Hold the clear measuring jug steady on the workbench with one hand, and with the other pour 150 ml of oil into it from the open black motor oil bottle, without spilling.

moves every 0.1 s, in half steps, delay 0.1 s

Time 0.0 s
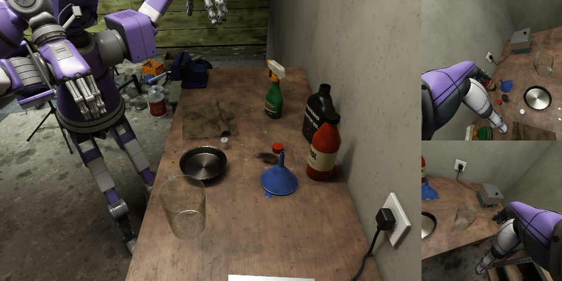C540 R427585391500600500563500423096t515488623i521606624m504606625r487607622e345561381 L492562457500600500437500577096t515512623i521394624m504394625r487393622e472544545

hold
L504498502
L516496510496496498500
L538490526492490496500
L565484543486482496500
L588482563482476494500
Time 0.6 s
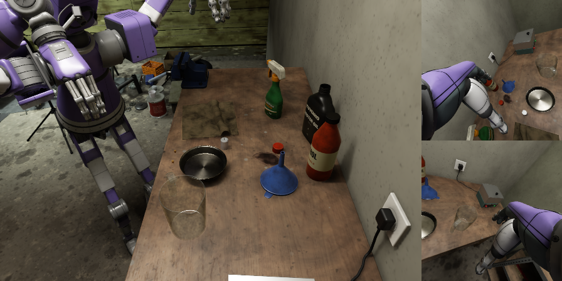C540 R427585391500600500563500423096t515488623i521606624m504606625r487607622e345561381 L495561459501600497434503575096t515512623i521394624m504394625r487393622e473546547

L607488581479470493500e512556547
L622500597478464495500e516570549
L633516607479462496500e522584544
L642540612479460499500e530602535
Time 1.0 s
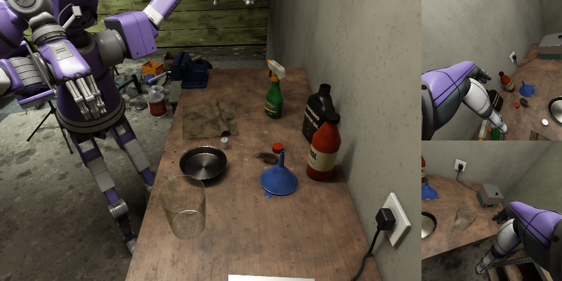C540 R427585391500600500563500423096t515488623i521606624m504606625r487607622e345561381 L517559475507598483421515559096t515512623i521394624m504394625r487393622e476558556

L644566608481458502500e535612521
L635588587487462506500e540612499
L624606560493466508500e547610476
Re500500500 L612620526497470510500e549606456
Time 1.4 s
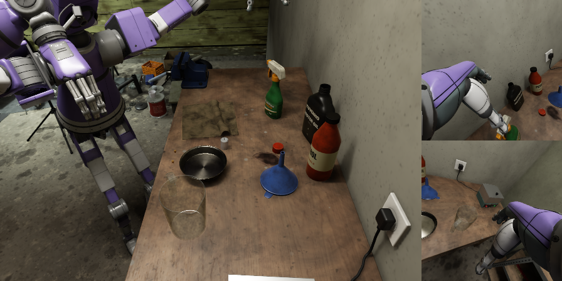C540 R427585391500600500563500423096t515488623i521606624m504606625r487607622e345561381 L546570496511595472407520532096t515512623i521394624m504394625r487393622e483580561

L598622492503474510500e552596433
L581608457508482507500e548578419
L564592426514488504500e546562403
L548568406516492500500e541542394
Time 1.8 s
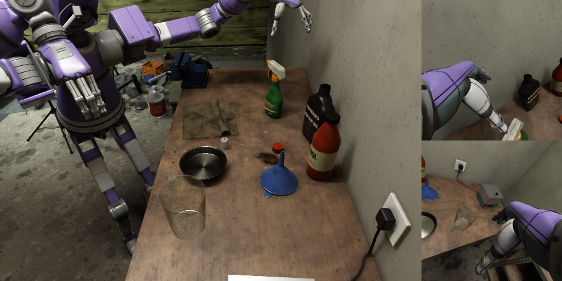C540 R427585391500600500563500423096t515488623i521606624m504606625r487607622e345561381 L566594496509596474402513515096t515512623i521394624m504394625r487393622e493600548

L532540396519496495500
L519516395518498491500
L510500400519498488500
L503486411516500488500
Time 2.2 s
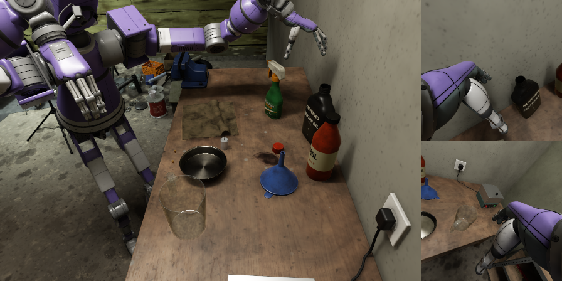C540 R427585391500600500563500423096t515488623i521606624m504606625r487607622e345561381 L574604477511598486402513513096t515512623i521394624m504394625r487393622e500606527

L500480429513500487500
L497480448510500490500
L497486467507500492500
L498494484
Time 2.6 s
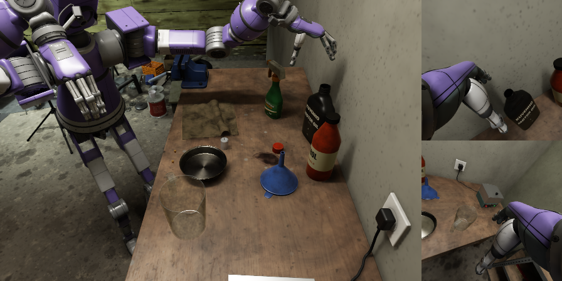C540 R427585391500600500563500423096t515488623i521606624m504606625r487607622e345561381 L575601461519598496403520514096t515512623i521394624m504394625r487393622e502604512

hold
L500500500
hold
Lm500501500r500501500
L502502499t500494501i500506501m500506500r500506500
L504506499t500489501i500511501m500512500r500512500
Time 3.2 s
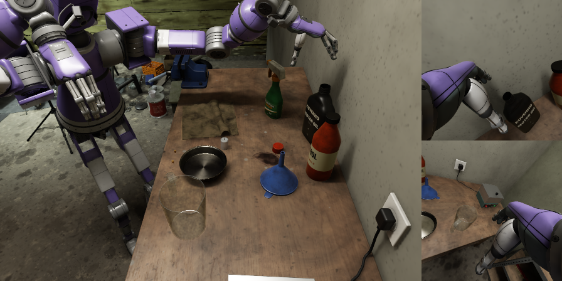C540 R427585391500600500563500423096t515488623i521606624m504606625r487607622e345561381 L574600459521598497403521515096t515512623i521394624m504394625r487393622e502603510

L508512497t500488501i500512501m500512500r500512500
L512516496t500487500i500512500m500512500r500512500
L515522493t500488500i500511500m500512500r500512500
L519528492t500494500i500503500m500502500r500506500
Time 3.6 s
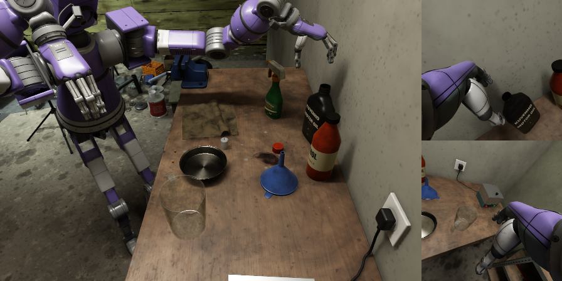C540 R427585391500600500563500423096t515488623i521606624m504606625r487607622e345561381 L576602459521598497403521515076t515499624i521408626m504407625r488407622e502604510

L524532491t501480499i500510500m500506500r500505500
L525534490t500498500i500503500m500503500
L525532490t500488499i500508499m500506499
L524532491t499507500i500498500m500501500
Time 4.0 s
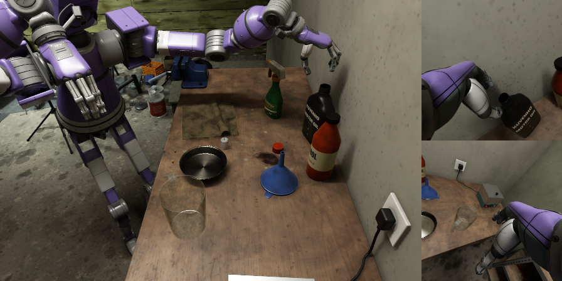C540 R427585391500600500563500423096t515488623i521606624m504606625r487607622e345561381 L581608457520598497403521515051t516483624i521419626m504415625r488415622e502605508

L521528491
L518526494
L513518494
L508512497
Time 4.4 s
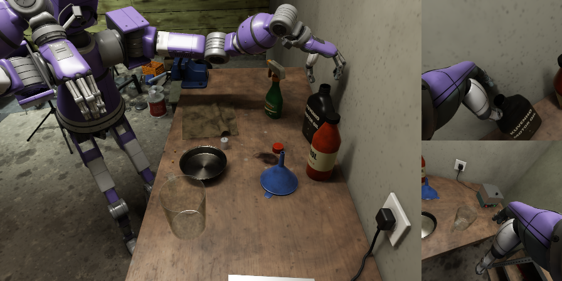C540 R427585391500600500563500423096t515488623i521606624m504606625r487607622e345561381 L585615455520598497403521515057t515489624i521417626m504417625r488416622e502606505

L504506499
L503502500
hold
hold
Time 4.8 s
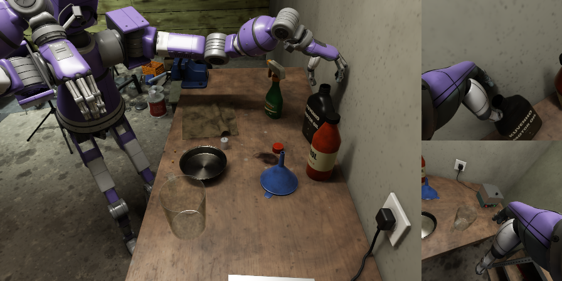C540 R427585391500600500563500423096t515488623i521606624m504606625r487607622e345561381 L586616455521598497403521515058t515490624i521417626m504417625r488416622e502607505

Lt500499500m500501500
L500504500t501498500i500501500r500503500
L500510500t501492500i500504500m500502500
L500518500t500499500i500501500m500501500
L499524498t500493500i500504500m500503500
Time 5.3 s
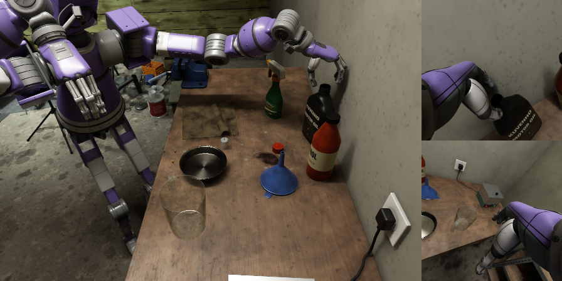C540 R427585391500600500563500423096t515488623i521606624m504606625r487607622e345561381 L586618455521598497403521515052t515485624i521419626m504418625r488418622e501607505

L499528498t500502500i500501500m500502500
L500526500t500499500i500503500m500503500r500503500
L500520500t500496500i500505500m500505500r500505500
L500512500t500496500m500505500r500505500
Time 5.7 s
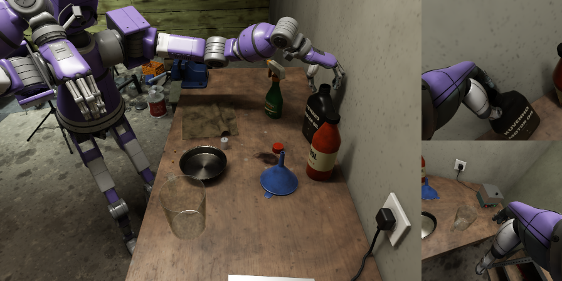C540 R427585391500600500563500423096t515488623i521606624m504606625r487607622e345561381 L586623455521598497403521515049t515485624i521421626m504421625r488420622e501610506

Lt500496500i500506500m500505500r500505500
Lt500496500i500506500m500505500r500505500
Li500506500m500505500r500505500
Lt500496500i500506500m500505500r500505500
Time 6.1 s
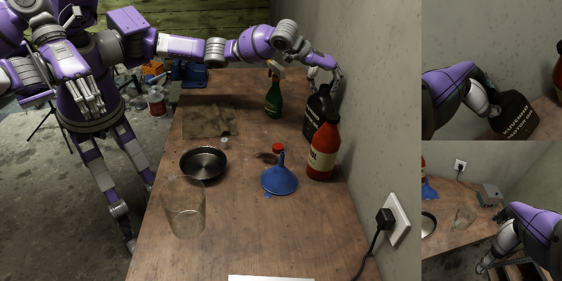C540 R427585391500600500563500423096t515488623i521606624m504606625r487607622e345561381 L586624455521598497403521515036t515479624i521429626m504427625r488427622e501611507

Lt500496500i500507500m500505500r500505500
Lt500496500i500501500m500505500r500505500
Lt500501500m500505500r500505500
Li500500499m500503500r500505500
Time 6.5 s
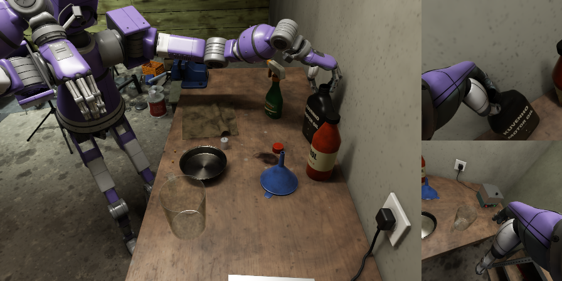C540 R427585391500600500563500423096t515488623i521606624m504606625r487607622e345561381 L586624455521598497403521515030t515477625i521432626m504433626r488433622e501611506

Lt500493498i500508498m500501499r500506500
L500496500t500486497i500511498m500501499
L500490500t500485497m500502499
L498484497500496500500
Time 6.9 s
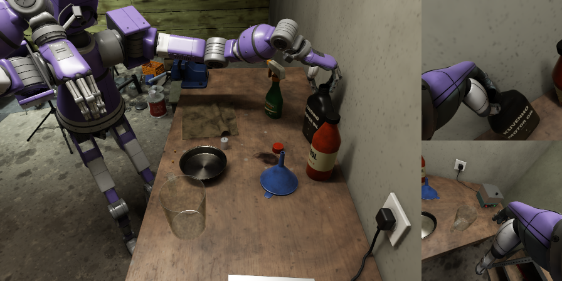C540 R427585391500600500563500423096t515488623i521606624m504606625r487607622e345561381 L586624455520598497403521515028t515476624i522434626m504434625r488439622e501611506

L492478493500490500500t502485497i499510498m500503499
L487480487500482500500t503484496i499511497m500504498
L484482482500474500500t503482495i499512496m500505498
L481490476500470500500
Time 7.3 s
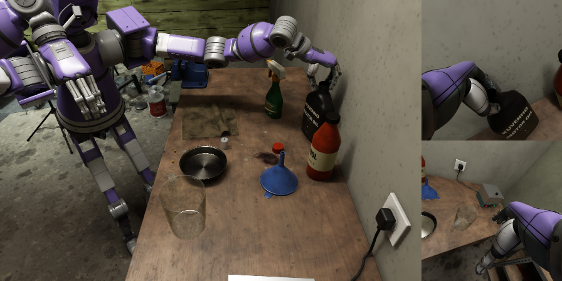C540 R427585391500600500563500423096t515488623i521606624m504606625r487607622e345561381 L584620453520598499402520506027t515476624i522433626m504434625r488440622e501609504

L479494476500466500500
L477500475502464499500
L477498475502464499500
L479500476500464500500
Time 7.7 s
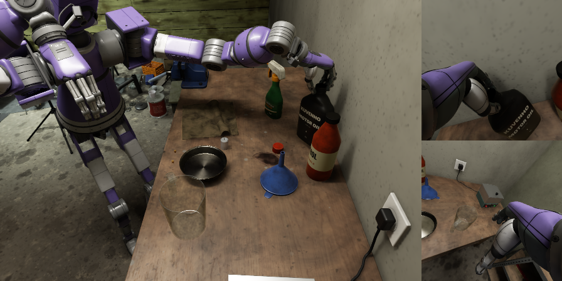C540 R427585391500600500563500423096t515488623i521606624m504606625r487607622e345561381 L580620448520598504404521482026t515475624i522433626m504434625r488440622e500608494

L480502478500466500500
L482508481500474500500
L487512487500480500500
L494514492502488499500
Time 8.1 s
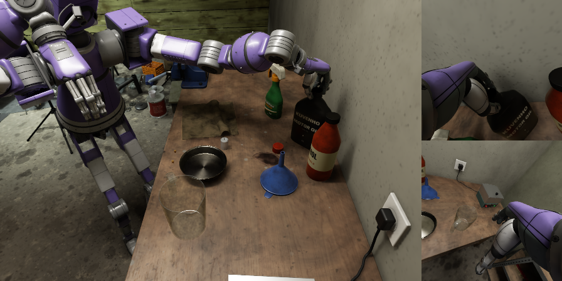C540 R427585391500600500563500423096t515488623i521606624m504606625r487607622e345561381 L576621444519598508410520461026t515475624i522433626m504434625r488440622e497605484

L496514495
L499512498
L500506500
hold
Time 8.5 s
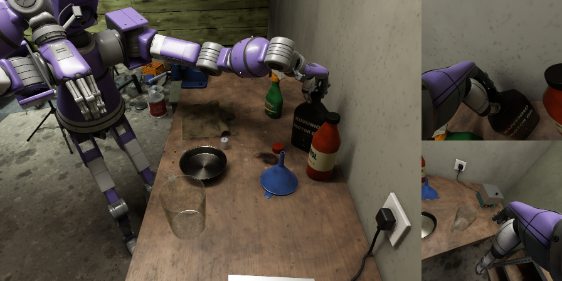C540 R427585391500600500563500423096t515488623i521606624m504606625r487607622e345561381 L576624443519598509412521458026t516475624i522433626m504434625r488440622e496606482

hold
hold
Rt500497499i500504498m500502499
Rt499489495i500513494m500508496r500505498
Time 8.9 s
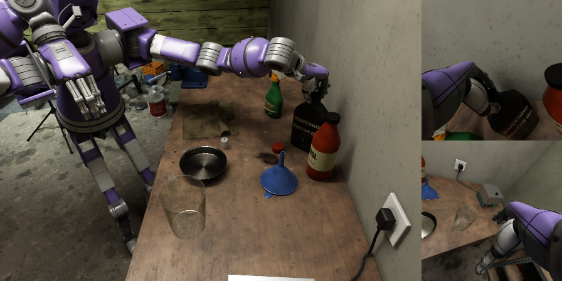C540 R427585391500600500563500423096t515488623i521606624m504606625r487607622e345561381 L576624443519598509412521458026t516475624i522433626m504434625r488440622e496606482

Rt498482489i500519488m500515490r500509495
Rt503480486i500520486m500516489r500518488
Rt502486488i500513488m500515488r500519486
Rm500511492
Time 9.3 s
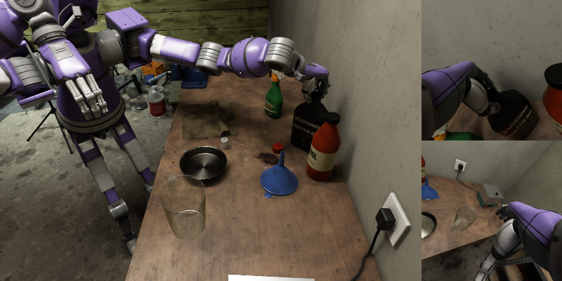C540 R427585391500600500563500423096t516468611i521625612m504622615r487620614e345561381 L576624443519598509412521458026t516475624i522433626m504434625r488440622e496606482

Rt497497497m500506495r500507493
Rt499499499
R500502500i500501499 L500502500t501487497i499510498m501503499
R503508495503500498500 Lt500496499i500503499m500501499
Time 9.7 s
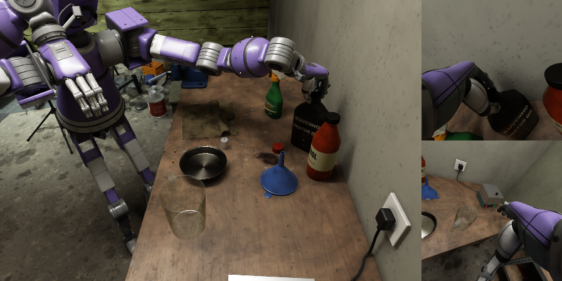C540 R427585391500600500563500423096t515464607i521629608m504630609r487630604e345561381 L576624443519598509412521458026t516475624i522433626m504434625r488440622e496606482

R508518491505500493500 Lt500501500i500499500m500499500r500499500
R515532483508498491500 L500500500t500501500i500499500m500499500r500498500
R523548474513496487500 L500498500498498501500t500502500i500499500m500498500r500497500
R531564465518496481500 L498490501t500502500i500498500m500498500r500497500
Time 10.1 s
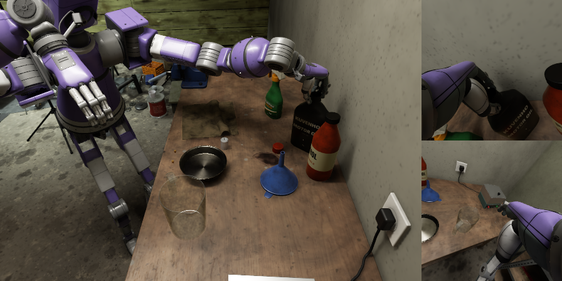C540 R429590388505600505564500423096t515464607i521630607m504630608r487631604e344564379 L576624443519598509412521458030t516477624i522431626m504432625r488438622e496606482

R536578459521496475500 L498484501499500498500t500506500i500493499m500494500r500493500
R538582455525496473500 L497484502495500497500t500510500i499487499m500489500r500486500
R540582453525498473500 L495490504488498494500t500514500i499485499m500485500r500480500
R541584452525498473500e478564492 L493500508483496491500t500517500i499485500m500483500r500483501e509528541
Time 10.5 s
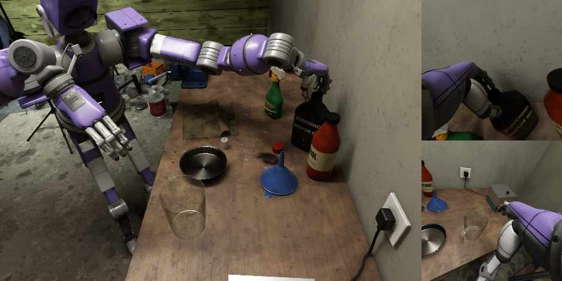C540 R438605380521596521567502425096t515464607i521630607m504630608r487631604e340578375 L575621444520598506412521457047t515484624i521421625m504424625r488427622e496605483

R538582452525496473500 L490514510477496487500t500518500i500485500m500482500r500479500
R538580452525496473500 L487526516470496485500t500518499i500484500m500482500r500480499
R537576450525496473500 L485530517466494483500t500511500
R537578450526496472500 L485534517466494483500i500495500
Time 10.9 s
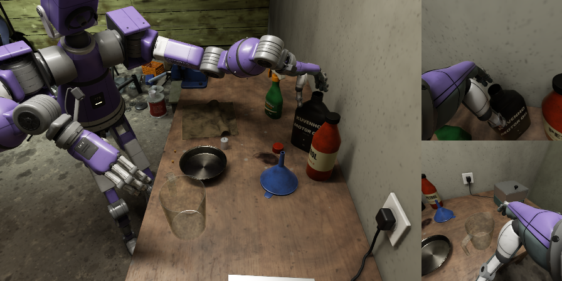C540 R446622371537585538569502428096t515464607i521630607m504630608r487631604e337591373 L573624445530595489416521450090t515506624i521400625m504401625r488401622e498614493

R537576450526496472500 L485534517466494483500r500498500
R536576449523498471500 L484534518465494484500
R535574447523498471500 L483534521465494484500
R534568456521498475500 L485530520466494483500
